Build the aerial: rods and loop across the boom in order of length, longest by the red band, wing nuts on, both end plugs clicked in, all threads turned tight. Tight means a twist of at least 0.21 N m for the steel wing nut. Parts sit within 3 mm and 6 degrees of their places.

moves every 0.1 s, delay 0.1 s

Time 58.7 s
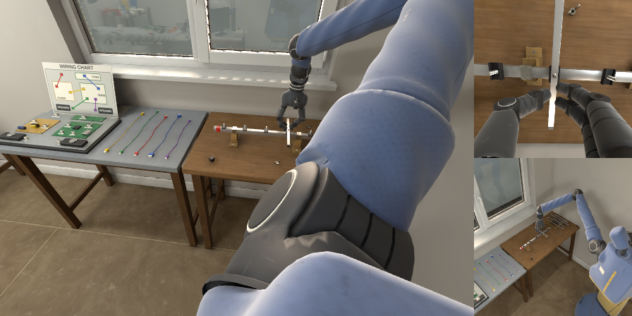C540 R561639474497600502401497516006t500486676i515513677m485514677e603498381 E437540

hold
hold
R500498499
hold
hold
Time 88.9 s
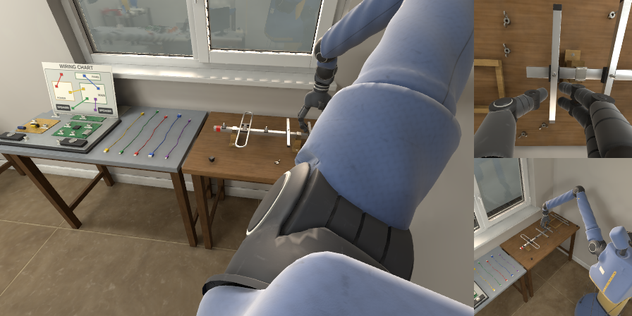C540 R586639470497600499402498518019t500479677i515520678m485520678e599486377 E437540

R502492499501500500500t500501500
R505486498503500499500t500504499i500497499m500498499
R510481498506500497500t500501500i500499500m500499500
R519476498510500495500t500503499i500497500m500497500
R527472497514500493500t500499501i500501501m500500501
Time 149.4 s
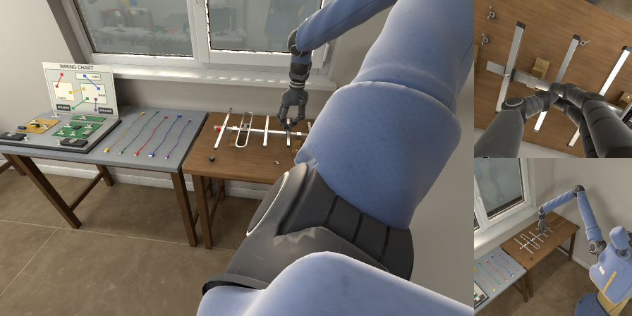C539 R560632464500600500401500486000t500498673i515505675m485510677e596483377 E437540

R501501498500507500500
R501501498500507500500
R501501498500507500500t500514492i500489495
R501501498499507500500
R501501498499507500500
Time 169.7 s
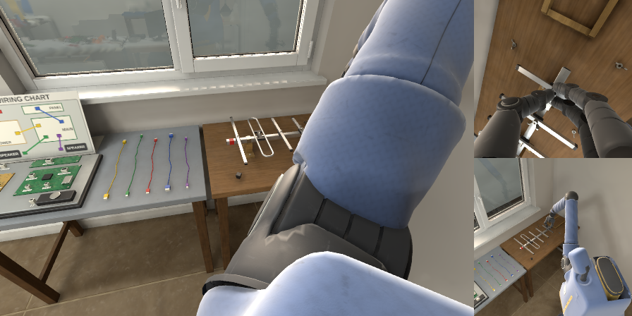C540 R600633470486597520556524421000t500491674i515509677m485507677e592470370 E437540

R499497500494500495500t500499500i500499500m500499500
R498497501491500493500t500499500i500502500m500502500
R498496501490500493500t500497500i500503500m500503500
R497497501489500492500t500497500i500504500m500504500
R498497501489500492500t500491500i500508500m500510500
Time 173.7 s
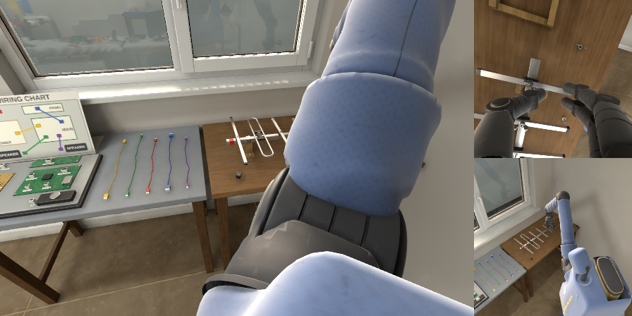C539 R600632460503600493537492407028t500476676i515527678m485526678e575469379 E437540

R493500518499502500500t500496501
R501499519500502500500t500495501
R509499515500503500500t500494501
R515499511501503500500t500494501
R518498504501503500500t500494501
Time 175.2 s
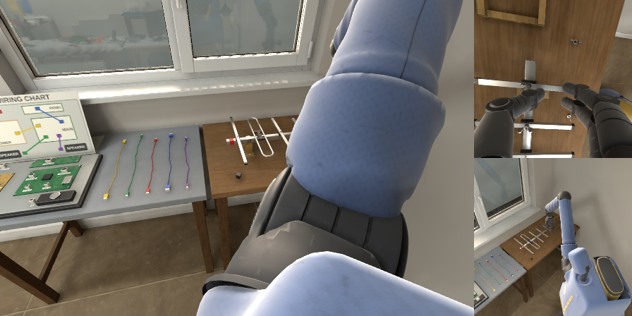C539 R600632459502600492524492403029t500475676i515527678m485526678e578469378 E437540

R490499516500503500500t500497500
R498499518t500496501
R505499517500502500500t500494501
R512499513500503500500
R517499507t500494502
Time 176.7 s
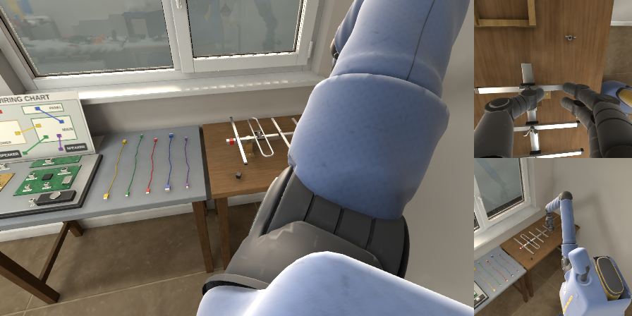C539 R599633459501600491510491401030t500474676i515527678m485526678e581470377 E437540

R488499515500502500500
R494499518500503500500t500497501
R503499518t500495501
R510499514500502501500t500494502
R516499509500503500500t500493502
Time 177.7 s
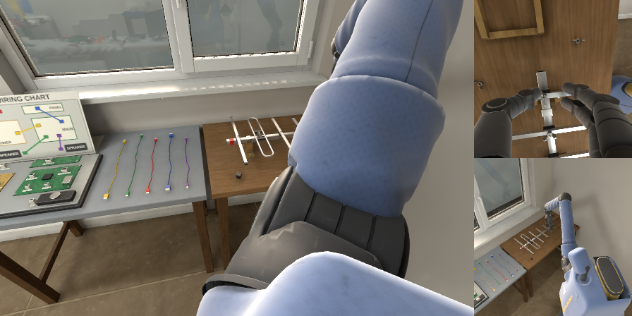C540 R603633467500600492502492400035t500467678i515525678m485524678e583475380 E437540

R491499510i500499500m500499500
R497498504t500509498i500495499m500495498
R500498501501500499500t500504500i500497500m500499500
R500498499t500504500i500498500
Rt500503501
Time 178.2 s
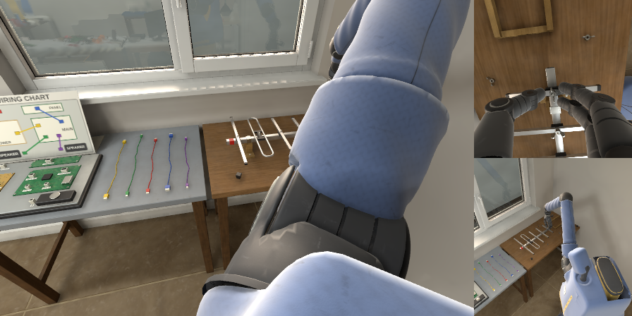C540 R601633471500600500501500400022t500475676i515520678m485519677e585475379 E437540

Rt500502500m500499500
Rt500510496i500492497m500491497
R500499499500500501500t500505500i500497500m500497500
hold
R500499500t500500502i500499502m500498501
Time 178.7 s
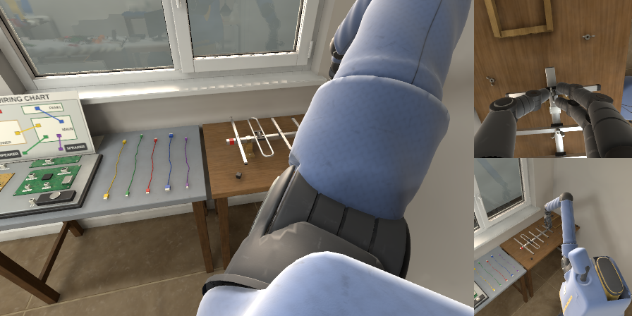C540 R600633471500600500501500400011t500482675i515516677m485515677e585475378 E437540

Rt500503501i500497501m500496501
R500499499t500504500i500496500m500495500
Rt500505500i500495500m500501500
Rt500505500i500495500m500501499
Rt500505500i500495500
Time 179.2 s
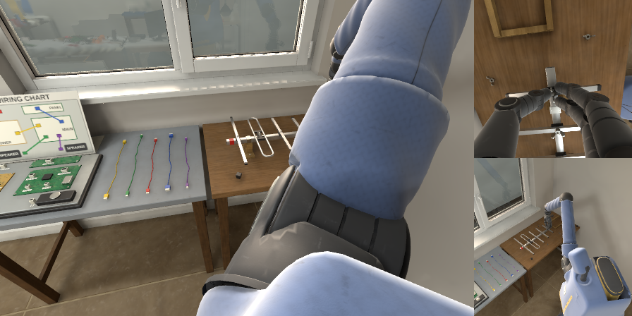C540 R600633471500600500501500400005t500486677i515512678m485514679e585475379 E437540

Rt500505498i500496498m500494498
Rt500513493i500491495m500486495
Rt500521488i500485492m500479492
Rt500525485i500483491m500478490
R501497499501505500500t500524486i500482491m500481491
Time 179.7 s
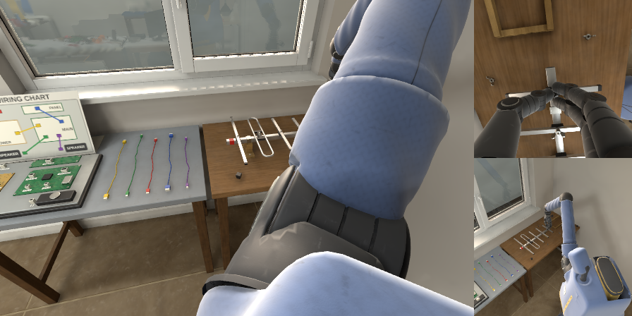C540 R600634471500600500501500400000t500490675i515507677m485511677e585475379 E437540

R501497499501512500500i500481491m500481492
R501497498500517500500t500523487i500481490
R501497498500520500500m500481491
R501498498500520500500
R501498498500520500500
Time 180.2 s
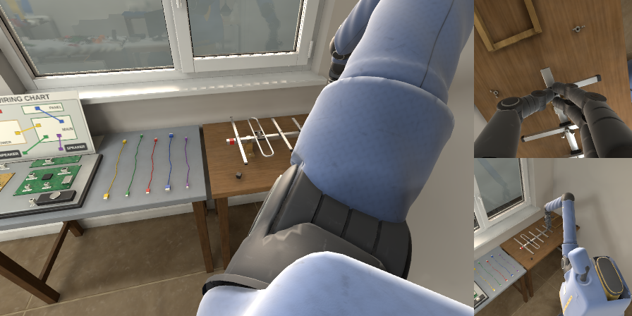C540 R600634471500600500479500402000t500491675i515507677m485509677e589476377 E437540

R501498498500520500500
R501498498500520500500
R501497498500520500500
R501497498500520500500
R501498498500520500500
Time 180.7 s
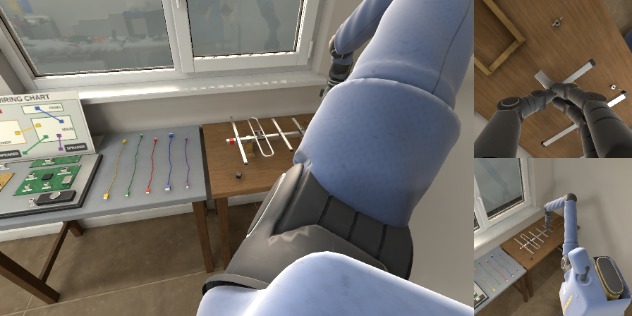C540 R600634470500600501443500418000t500491675i515507676m485510677e594479375 E437540

R501498497500520500500
R501497497500520500500
R501498497500521500500
R501498497500521500500
R501497497499521500500i500483491m500478489
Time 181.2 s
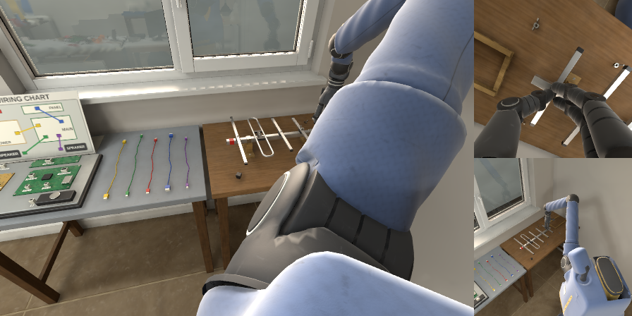C540 R600634470500600501418501443000t500491675i515506676m485512678e599482373 E437540

R501498497499516500500
R501498497500509500500
hold
hold
R500498499500500500500
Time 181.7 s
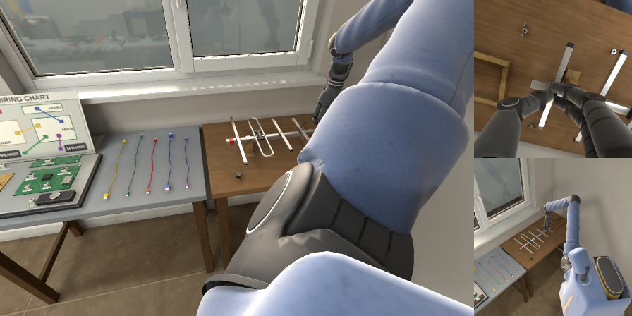C540 R600634470500600501409500458000t500491675i515506676m485513678e602484372 E437540

hold
hold
hold
R500498499500500500500
Rt500522488m500476488
hold
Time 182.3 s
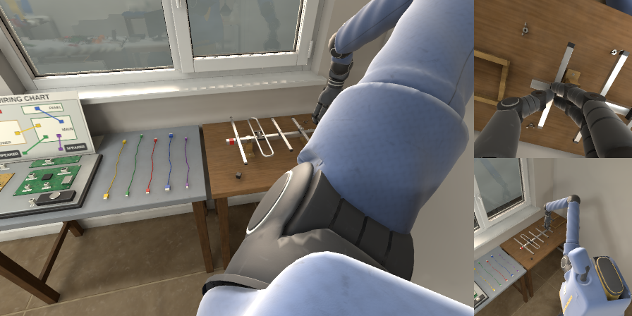C540 R600634470499600501410500456000t500491675i515506676m485513678e602484372 E437540

hold
Rt500521489i500484492m500477489
R500498498500502500500t500511495i500492496m500489495
R500497497500503499500t500499500i500501500m500500501
Rt500499500i500502500m500501500
R500498498499502500500t500498500i500503500m500502500
Rt500498499i500504500m500503499
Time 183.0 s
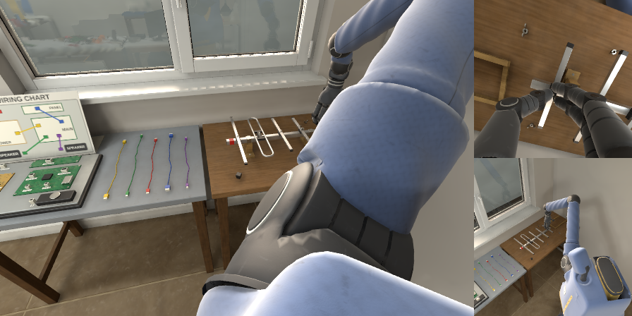C540 R600633470500600501409501458000t500488676i515507676m485514679e602483372 E437540

Rt500492500i500511501m500508499
Rt500490500i500511501
Rt500492501i500509501m500504500
Rt500497501
Ri500502501
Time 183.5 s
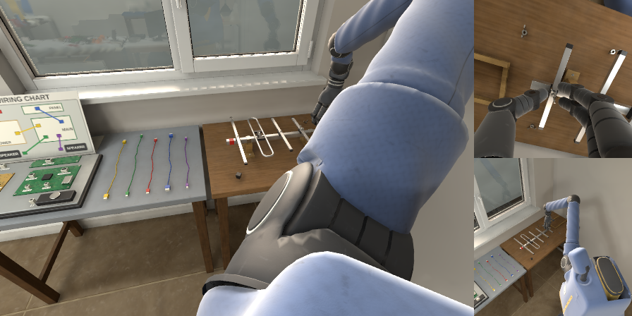C540 R600633470500600500409500459018t500479676i515517677m485522678e602484373 E437540

Rm500499500
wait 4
R500498498
R501498498
hold
hold
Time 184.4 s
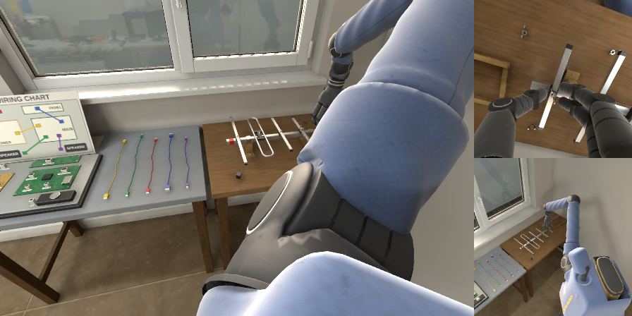C540 R600633470500600500409500459021t500478677i515521678m485521678e602484372 E437540

hold
R500496499501500500500
R501493498502500499500
R503488496503501498500
R506483494506502498500
R511478489509504496500
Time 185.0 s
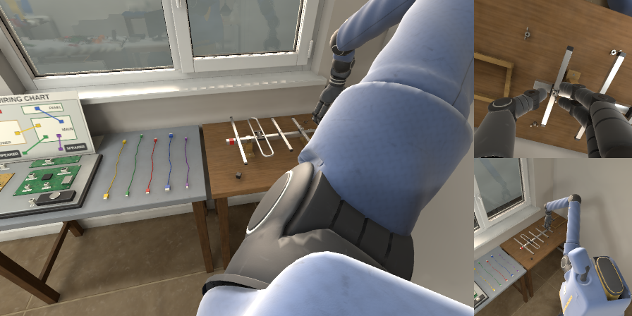C540 R601630469502600504408503460021t500478677i515521678m485521678e603481370 E437540

R517475484511506495500
R522479480512507495500
R527487478511508494500
R530500478506510495500
R529512479501510496500
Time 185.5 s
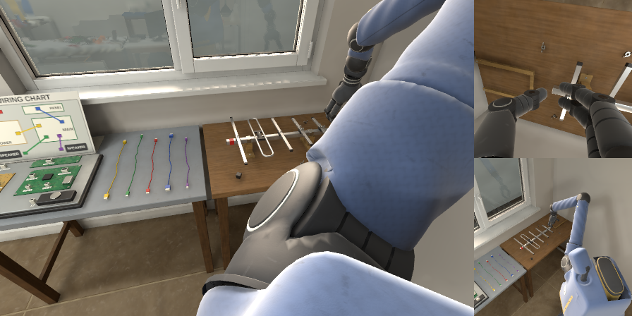C539 R613621461513597522405519474021t500478677i515521678m485521678e610472353 E437540

R525524483496509496500
R521532485493508496500
R517536489492507496500
R512535491492505497500
R509530493493503497500
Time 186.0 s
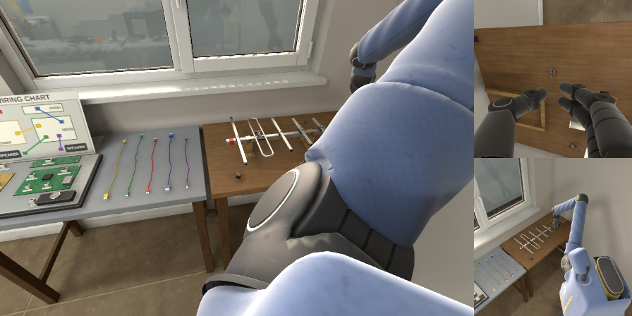C539 R625637453522597511404523486021t500478677i515521678m485521678e611477358 E437540

R506524496495502498500
R505516497497502498500
R503510497
R501505499
R500502500
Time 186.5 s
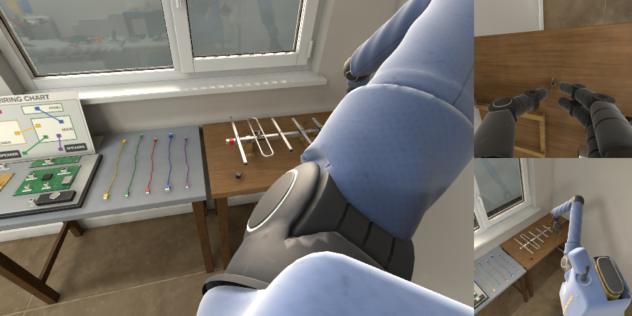C540 R629648451524597503404525488021t500478677i515521678m485521678e609485367 E437540

hold
hold
hold
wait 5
R502506496500501500500
R504513494
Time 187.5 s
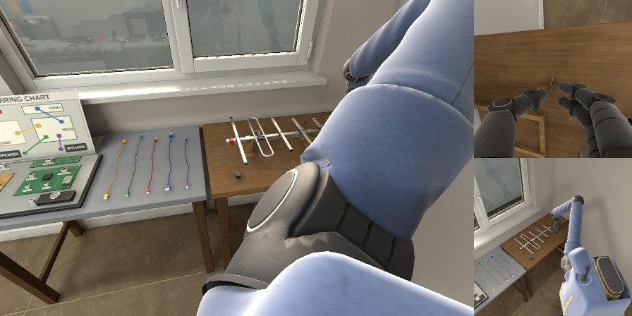C540 R629649451524597504404525488021t500478677i515521678m485521678e609485368 E437540

R504515495500501501500
R503512498
R502508499500500500500
R501506499t500504500i500496500m500497500
R501504499t500505500i500495500m500496500
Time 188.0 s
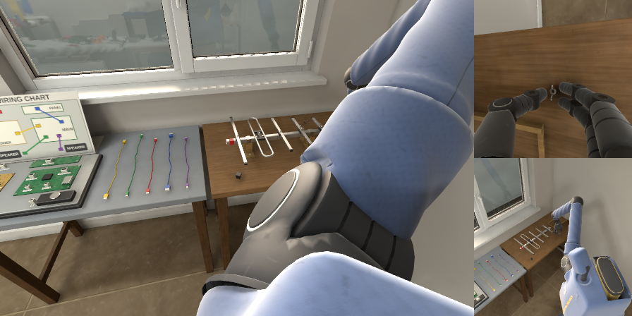C540 R631656449524597503404524489020t500478677i515521678m485521678e610490369 E437540

R500502499m500496500
Ri500499500m500499500
R500501499t500505498i500497499m500497499
Rt500508497i500494498m500495498
Rt500510496i500493498m500493498
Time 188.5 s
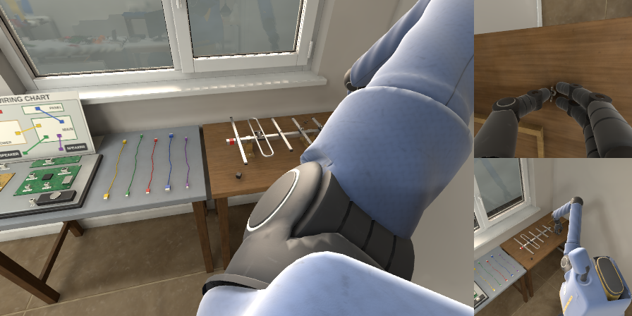C539 R631657450524597503404524489007t500485676i515514677m485515677e610491370 E437540

Rt500508497i500494498
Ri500495499m500495499
Rt500505499
hold
Rt500505498i500495498m500496499
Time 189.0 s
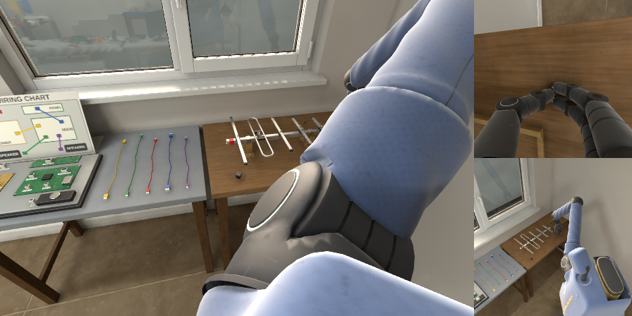C540 R631657449524597503404524489000t500491674i515509676m485511676e610491370 E437540

Rt500506498i500494498m500495499
hold
Rm500495498
Ri500494498m500494498
R499496499t500506497
R498492499500499500500
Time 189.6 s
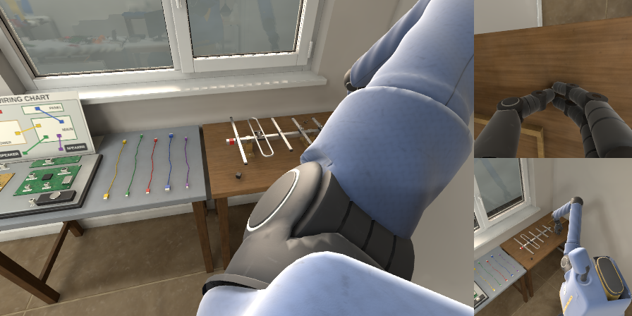C539 R631657450524597503404524489000t500492674i515509677m485510676e610491370 E437540

R496485499500497500500t500507497i500493497
R493477499499494501500
R488466500498489502500t500503499i500496499m500497499
R484457501498484502500
R479451500498478503500t500504499
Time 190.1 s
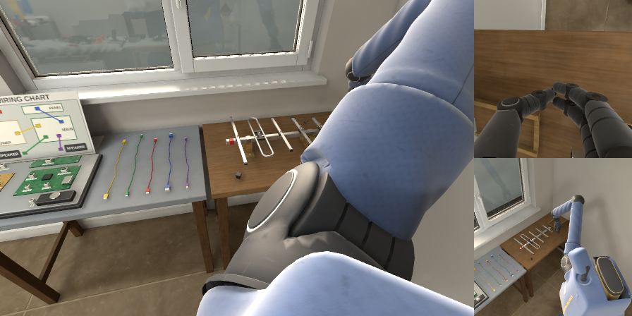C540 R627645450522597504405522476000t500491675i515509677m485510677e608484366 E437540

R474448500498473503500t500505498i500494498m500495498
R469447501498469504500t500507497i500494497
R466449502498467504500i500493497m500494498
R461455503498466503500t500508497i500493497m500493498
R455462503499465503500
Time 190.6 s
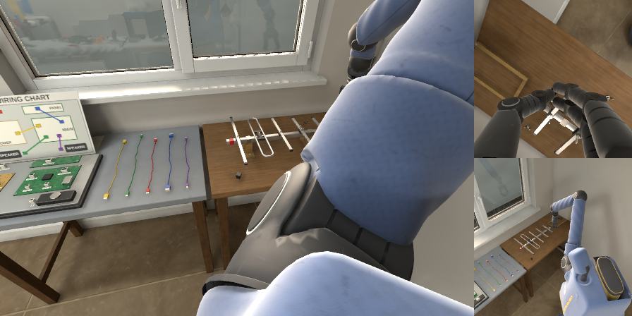C539 R611619451513599510431516430000t500492675i515508677m485510677e601463354 E437540

R449472503500465503500i500493497
R445481503501465503500i500492497m500493497
R443492504502466502500
R441501504503466502500
R442509504503467502500
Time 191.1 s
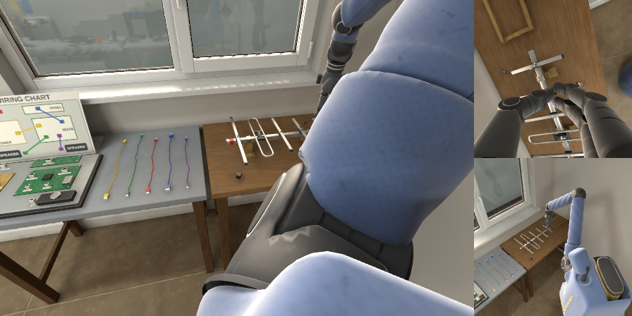C539 R583609453501599515487516402000t500492675i515508677m485509677e591452350 E437540

R445515504504469501500
R451520503504471501500
R457521503504475501500
R467519503504480501500
R476517503503485501500
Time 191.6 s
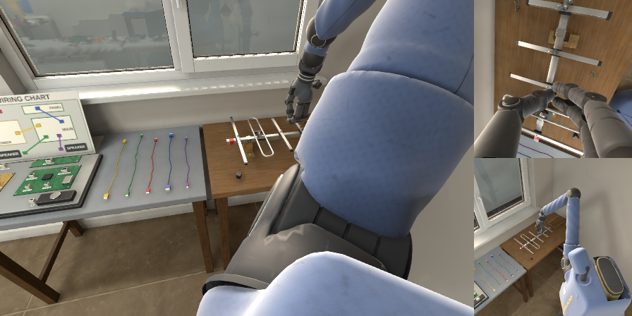C539 R556618455491598519538521410000t500492675i515508677m485509677e585455358 E437540

R485513502502490501500
R492509502502495501500
R497504501502498501500
R499502500
R500500499
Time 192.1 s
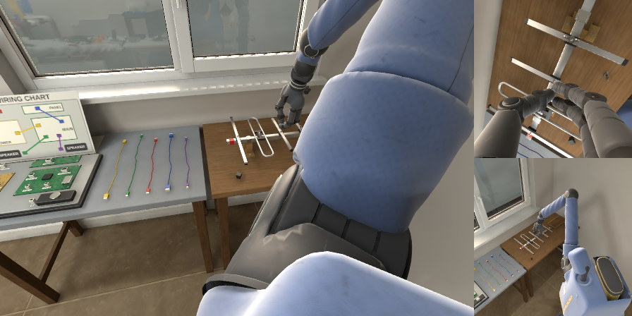C540 R550624457488597521549524416000t500492675i515508677m485509677e585459363 E437540

R500499499500500500500
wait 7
R501499500
R502500501
R502502502
R502502503
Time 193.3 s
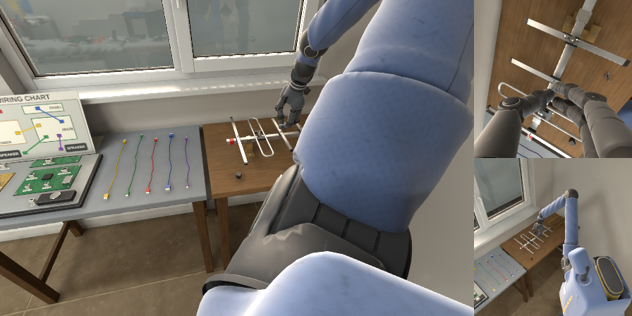C539 R550625457488597521549524416000t500492675i515508677m485509677e585460364 E437540

R501502503
R501502502
R502502502
R502503502
R501503502
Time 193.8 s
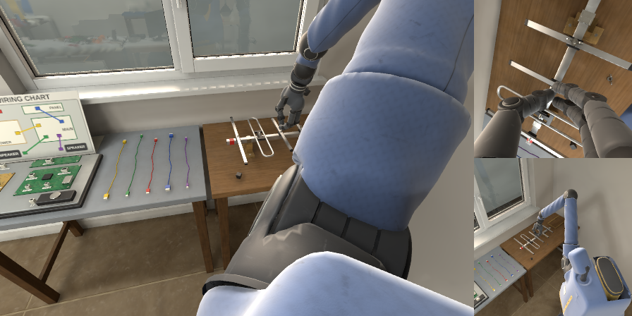C540 R551627460488597521549524416000t500492675i515508677m485509677e585462366 E437540

R501503502
R501503500
R501502499
R500502499
R500501499
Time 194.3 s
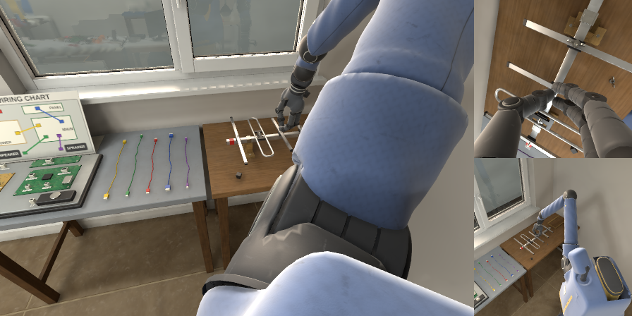C540 R551630461488597521549524416000t500492675i515508677m485509677e585464368 E437540

R500502499
R500502499
R500502499
R501501498
R501501498
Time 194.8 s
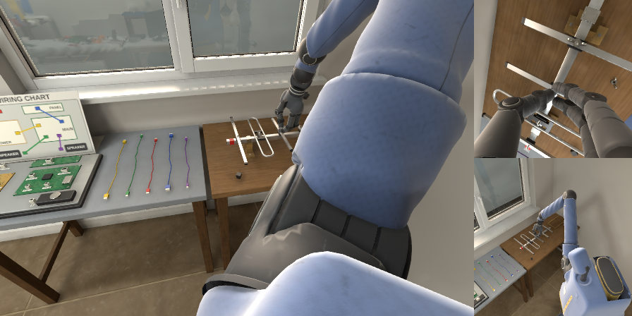C540 R551632461488597521549524416000t500492675i515508677m485509677e586465369 E437540

R500502499500501500500
R500502499i500493497
Rt500505498i500495498m500495498
hold
hold
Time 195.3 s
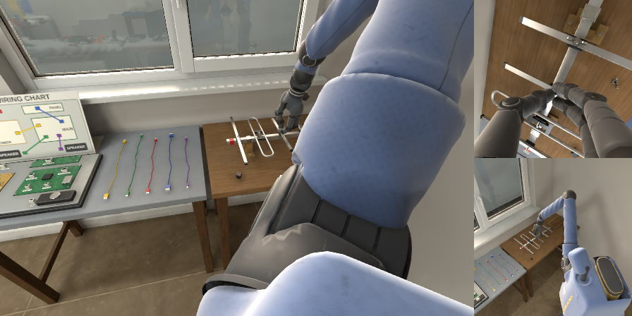C540 R551633461488597521549524416000t500492675i515508677m485509677e586465370 E437540

Rm500496498
Rt500505498i500496498
R501498499498500499500t500502499i500498499m500498499
R500497499495500497500t500499500i500501500m500501500
R499496500492500495500t500498500i500502500m500502500
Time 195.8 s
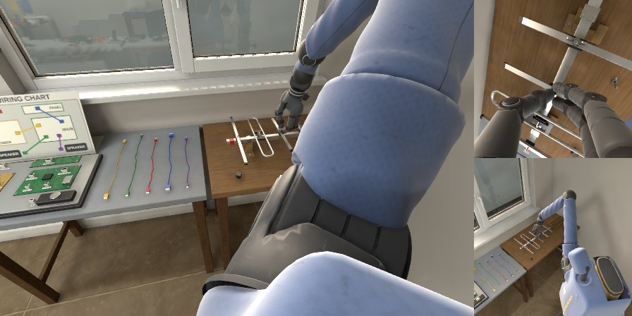C539 R551633461488597520549523416000t500491675i515509677m485509677e585465370 E437540

R499496501489500494500t500497500i500503500m500503500
R498497501488500494500t500497500i500504500m500504500
R498498501489500494500t500490500i500510500m500510500
R499498502490500494500t500485501i500515501m500514501
R499497501491499494500m500512501
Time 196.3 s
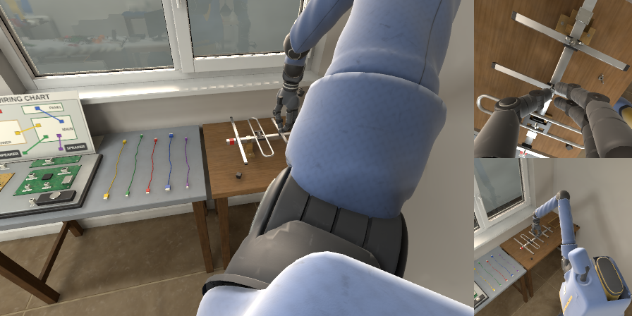C540 R551632461497600503550504413003t500487676i515512677m485513677e573466378 E437540

R499498500494499496500
Rt500497500i500503500
hold
hold
R510499497500501500500
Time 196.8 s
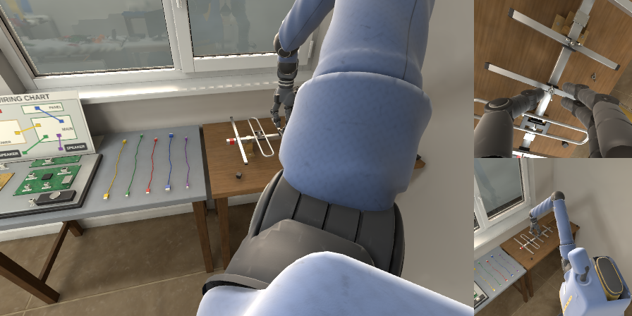C540 R551632461504600492550491414031t500473677i515526678m485526678e565467383 E437540

R519499494500502500500
R520499490500503500500
R516498487
R510499483500502500500
R503499480500503500500
